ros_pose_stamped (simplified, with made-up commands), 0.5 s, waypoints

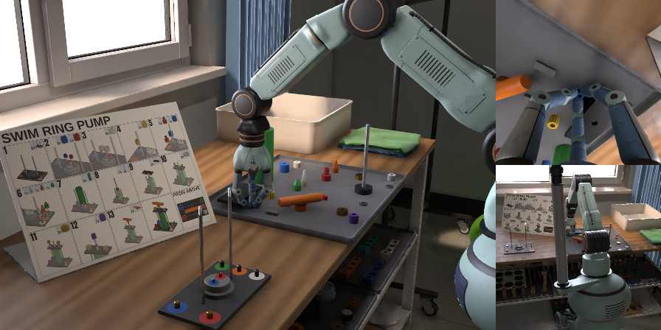R 522 -98 20, 0 0 -100, 98 -18 -1, 8, tips 0 -10 145, 11 5 146, -12 6 146. Base. Camera 119 1156 565, 30 -90 -32, -95 -31 0
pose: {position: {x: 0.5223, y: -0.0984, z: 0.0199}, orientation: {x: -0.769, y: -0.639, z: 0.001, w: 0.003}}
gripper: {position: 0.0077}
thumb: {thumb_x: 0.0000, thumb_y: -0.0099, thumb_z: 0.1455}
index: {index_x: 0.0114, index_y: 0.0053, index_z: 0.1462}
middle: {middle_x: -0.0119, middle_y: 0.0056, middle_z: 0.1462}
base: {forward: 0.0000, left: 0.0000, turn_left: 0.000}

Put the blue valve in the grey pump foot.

pose: {position: {x: 0.5289, y: -0.0782, z: 0.0961}, orientation: {x: -0.730, y: -0.683, z: -0.006, w: 0.005}}
gripper: {position: 0.0000}
thumb: {thumb_x: 0.0000, thumb_y: -0.0035, thumb_z: 0.1422}
index: {index_x: -0.0008, index_y: -0.0003, index_z: 0.1396}
middle: {middle_x: 0.0005, middle_y: -0.0004, middle_z: 0.1395}
